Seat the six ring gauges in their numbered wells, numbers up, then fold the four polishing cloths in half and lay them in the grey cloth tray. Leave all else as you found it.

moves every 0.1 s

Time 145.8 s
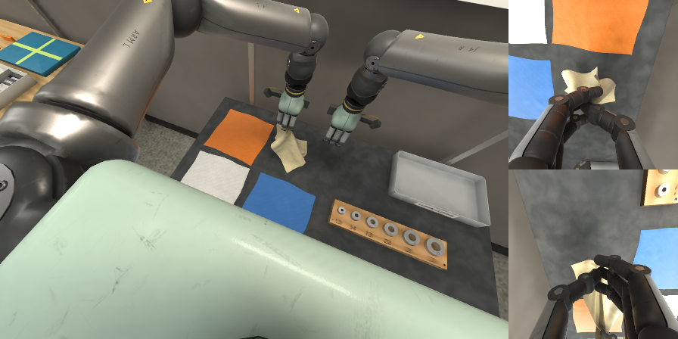C564 R569635351500600500459500409000t500504641i523510643m500512649r477507643e598535288 L529635367500600500541500591000t500491639i523504642m500481647r477494643e463536347

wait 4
R499499498
hold
hold
hold
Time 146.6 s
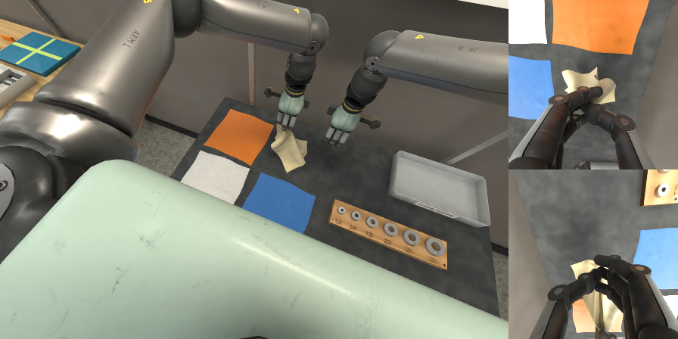C564 R569635351500600500459500409000t500504641i523510643m500512649r477507643e598535288 L529636367500600500541500591000t500491639i523504642m500481647r477494643e463536347

R503499497t500506496i500502501m500484493r500503501 L500495498
R507499495t500487502i500511502m500500496r500513503 L501491498
R511499494t500467505i500521503m500520499r500524504 L503487498
R515498492t500462504i500522503m500525499r500525503 L504483497
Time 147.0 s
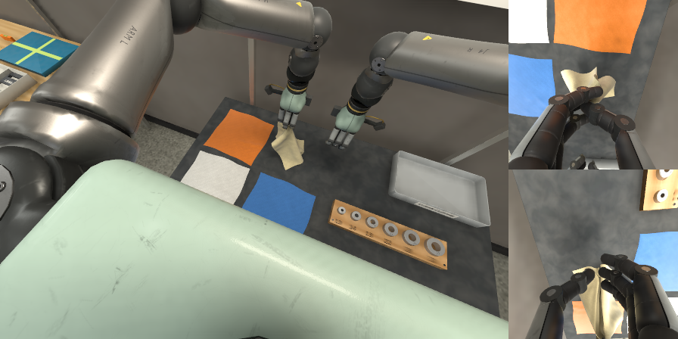C564 R573635349500600500459500409016t500487644i523524646m500521648r477523646e601535287 L530631366500600500541500591000t500491639i523504642m500481647r477494643e464535347

R518498490i500516501m500520499 L505478496e506484496
R522498489t500482500r500509500 L506475496e508478494
R524498488 L510473495e512480493
R525498488 L515474493e516480491
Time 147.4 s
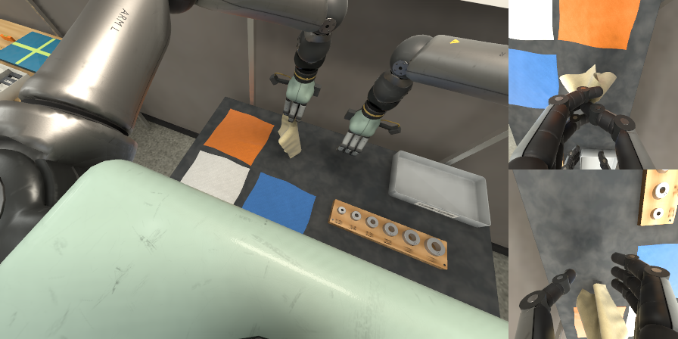C564 R583635345500600500459500409054t500464645i523536647m500535647r477535647e607534282 L534621365500600500541500591000t500491639i523504642m500481647r477494643e466526345

R525498488 L520478491e521482489
R525498487 L523483489e524489489
R525499487 L525489488
R525499488 L526493487
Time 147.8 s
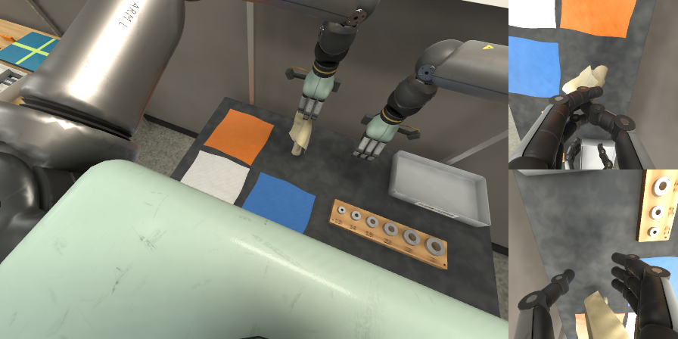C564 R594634340500600500459500409055t500463645i523536646m500535647r477536647e614533275 L544614360500600500541500591000t500491639i523504642m500481647r477494643e475520340

R524498488 L527497487
R524498488 L527500486
R524498488 L527500486
R524498488 L527500486
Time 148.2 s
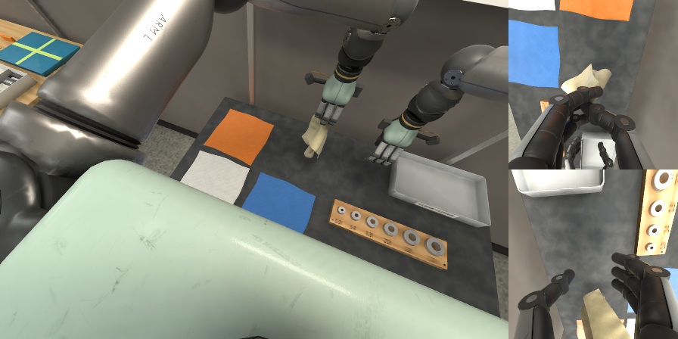C564 R605634335500600500459500409055t500463645i523536646m500535647r477536647e620532269 L557614355499600500541500591000t500491639i523504642m500481647r477494643e486522335

R522498489 L526500487
R520498490 L525500487501500499500
R515498492 L522500488
R512498493 L519500490
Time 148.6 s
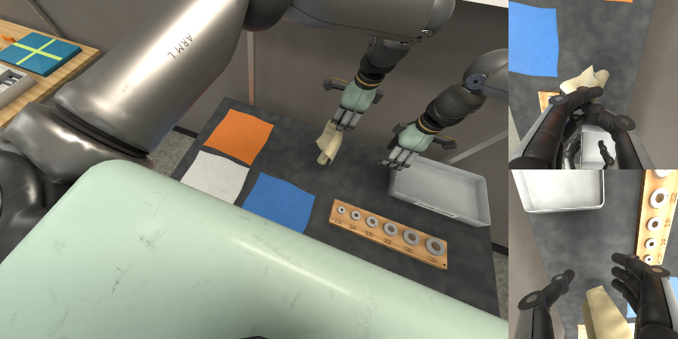C564 R613634331500600500459500409055t500463645i523536646m500535647r477536647e623532264 L568615350500600500541500591000t500491639i523504642m500481647r477494643e497524328

R508498495 L515499492
R506499496 L513499493
R502499498 L509500494
L505500495
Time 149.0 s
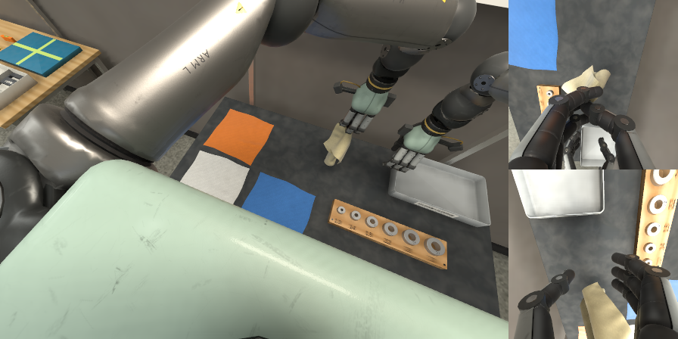C564 R616634330500600500459500409055t500463645i523536646m500535647r477536647e624532262 L574615347500600500541500591000t500491639i523504642m500481647r477494643e504526323

L501499498
L499499499
hold
hold
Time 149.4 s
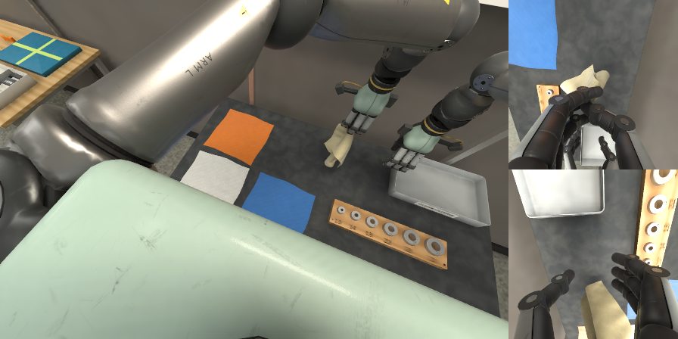C564 R616634330500600500459500409055t500463645i523536646m500535647r477536647e624532262 L575615347500600500541500591000t500491639i523504642m500481647r477494643e505526322

hold
hold
L497499499
L495499499
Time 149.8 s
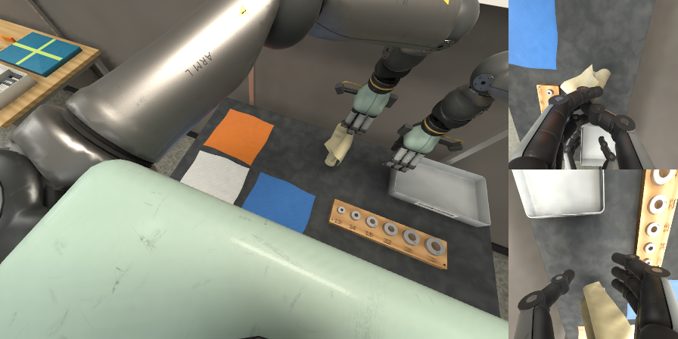C564 R616634330500600500459500409055t500463645i523536646m500535647r477536647e624532262 L575615347500600500541500591000t500491639i523504642m500481647r477494643e505526322

R498498500
hold
L498499499
hold
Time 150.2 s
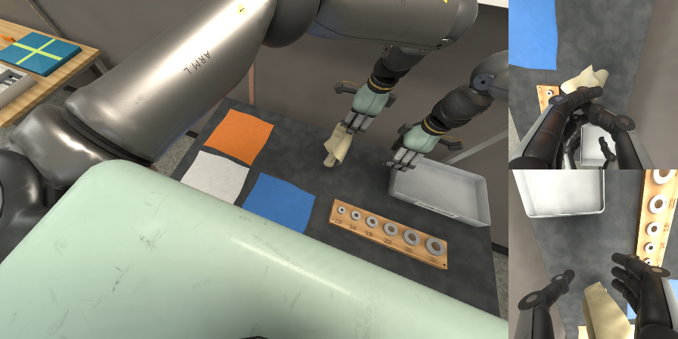C564 R616633330500600500459500409055t500463645i523536646m500535647r477536647e624532262 L574615347500600500541500591000t500491639i523504642m500481647r477494643e504526323

hold
hold
R498499499
hold
